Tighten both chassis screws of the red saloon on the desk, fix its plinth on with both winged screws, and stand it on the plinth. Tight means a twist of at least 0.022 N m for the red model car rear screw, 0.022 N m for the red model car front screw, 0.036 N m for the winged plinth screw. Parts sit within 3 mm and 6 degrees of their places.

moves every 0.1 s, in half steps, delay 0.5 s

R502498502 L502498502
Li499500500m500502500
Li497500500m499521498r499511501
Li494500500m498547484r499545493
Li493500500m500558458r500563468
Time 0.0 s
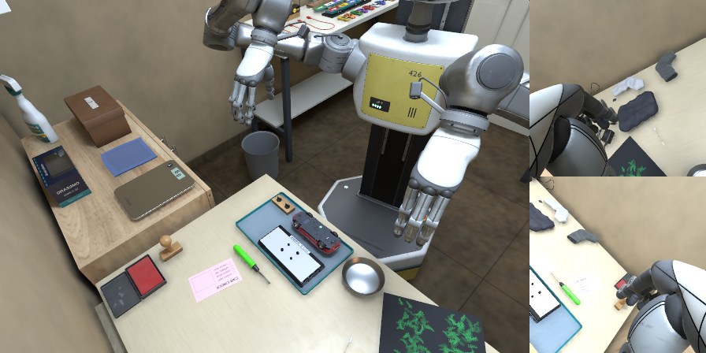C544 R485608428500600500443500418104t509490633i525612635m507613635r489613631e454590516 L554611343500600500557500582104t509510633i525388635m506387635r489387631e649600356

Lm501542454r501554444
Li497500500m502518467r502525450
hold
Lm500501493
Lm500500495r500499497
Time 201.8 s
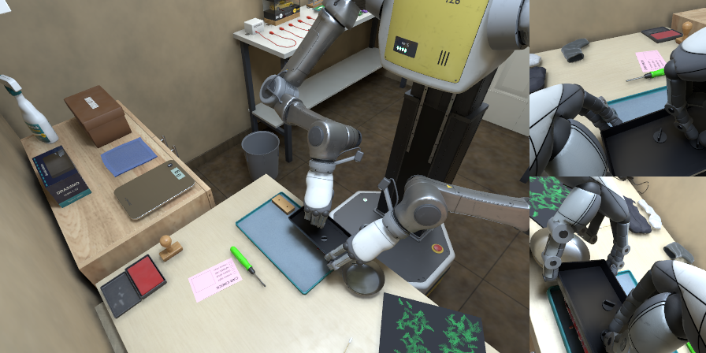C544 R520673386498600506475505403000t517543632i518559634m507548569r489546560e497634489 L533677366474589538577496563082t511498634i526400635m507400635r489453560e654639356

R500496500500392490500m499498504r500499505e446394441 Lt501468498
R500496500502394489500m499499504 Lt501468498
R500496500504394489500t500499501e500442411 Lt501468498
R502494500504392491500m500501502r500500501 Lt501468498
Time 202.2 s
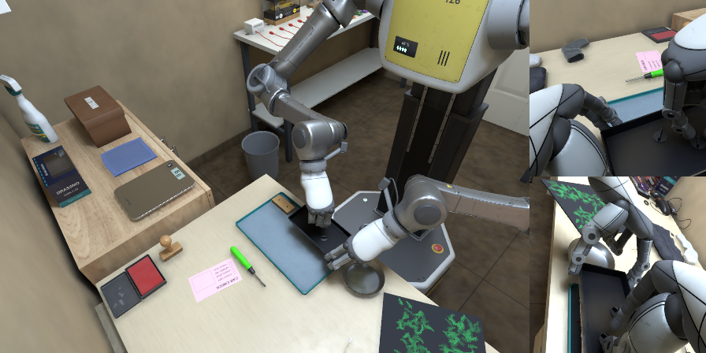C544 R520672386497600507528507404004t516536633i517565635m507547573r489544566e484620489 L533677366474589538577496563082t511498634i526400635m507400635r489453560e654639356

R506496501502390489500 Lt501468498
R506496501502392491500m500501501 Lt501468498
R505500503504392491500m500501501 Lt501468498
R505504503505392493500m500501501 Lt501468498
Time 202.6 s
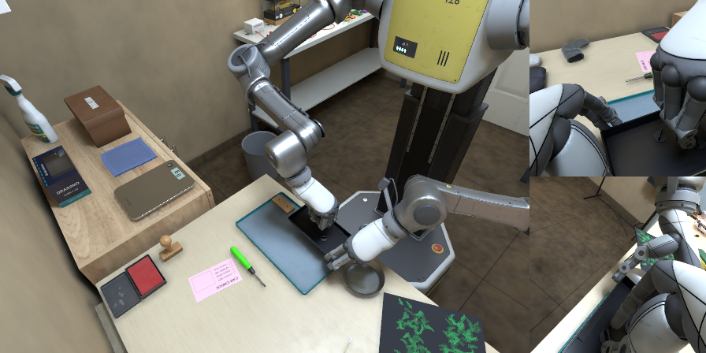C544 R520672385498600507586505450007t516533634i517568635m507545578r489543571e477602475 L533677366474589538577496563082t511498634i526400635m507400635r489453560e654639356

R503506504503402493500m500501501 Lt501468498
R503506504503418495500e556488429 Lt501468498
R501506506504446499500 Lt501468498
R501502504502474502500 Lt501468498
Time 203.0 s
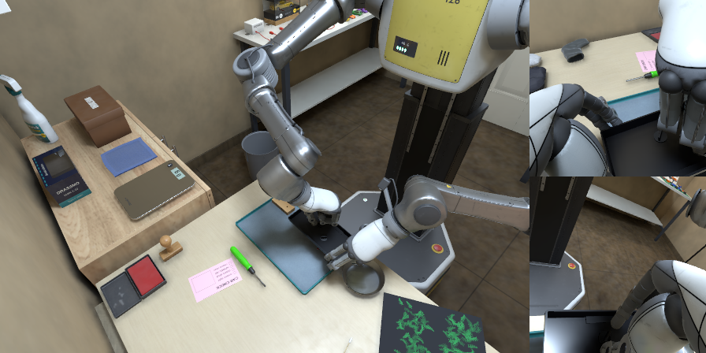C544 R520672385499600506597499525008t516533635i517568635m507546579r489543571e486599455 L533677366474589538577496563082t511498634i526400635m507400635r489453560e654639356

Lt501468498
Lt501468498
Lt501468498
Rt500501500 Lt501468498
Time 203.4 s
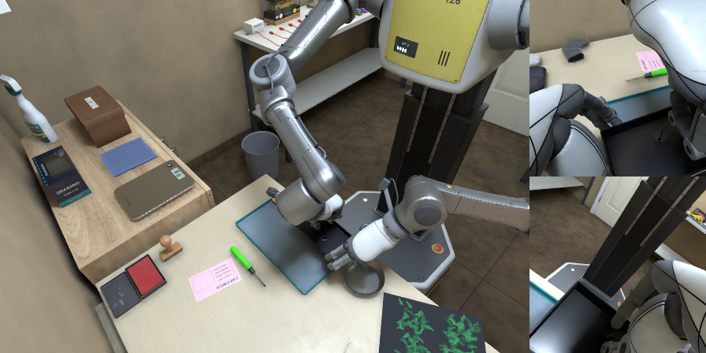C544 R521673385500600507570495571008t516533635i517568635m507547580r489543571e495598443 L533677366474589538577496563082t511498634i526400635m507400635r489453560e654639356

R501500504500512500500t501505500i500496500 Lt501468498
R501502504498532500500t501506500i500495500 Lt501468498
R498502502497564505500t501506500i500495500 Lt501468498
R498500502497594507500t501505500i501495500e446514573 Lt501468498
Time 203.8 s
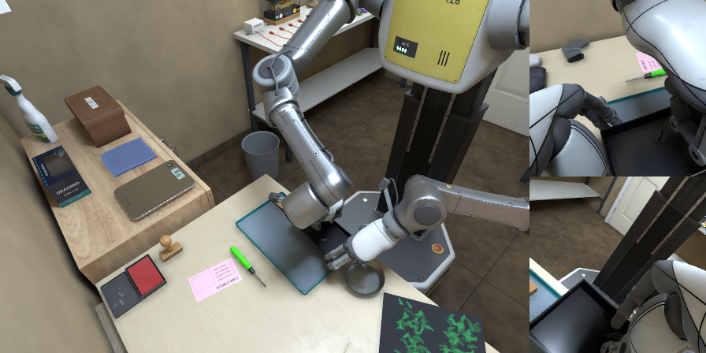C544 R520674385499600508566495575008t516533635i517568635m507547580r489543571e497597440 L533677366474589538577496563082t511498634i526400635m507400635r489453560e654639356

R498500502497614507500t501505500i500499500 Lt501468498
R499498504497622507500t500503499i500496499 Lt501468498
R499498504497622507500t501507497i501492497m500500498r500500498e446518614 Lt501468498
R498498502495620507500t501510496i502488496m500500496r500500497 Lt501468498
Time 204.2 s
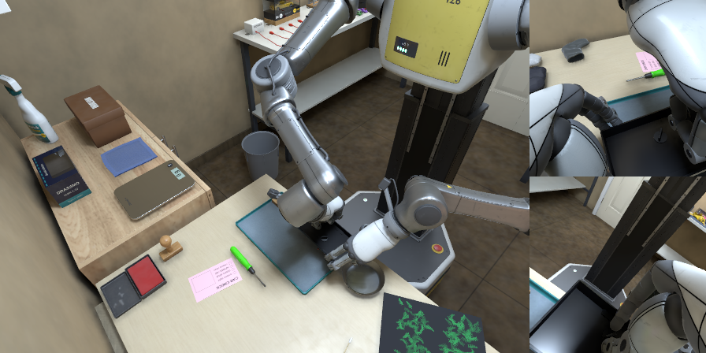C544 R521674385499600507581497558001t516538635i517564636m507547580r489543571e493599445 L533677366474589538577496563082t511498634i526400635m507400635r489453560e654639356

R500498502495616507500t501509496r500500497 Lt501468498
R503498506495612505500t500508497m500500497r500500497 Lt501468498
R503498506495612505500t500508497m500500497r500500497e524584585 Lt501468498
R505498503495616507500t500508498m500500497r500500497 Lt501468498
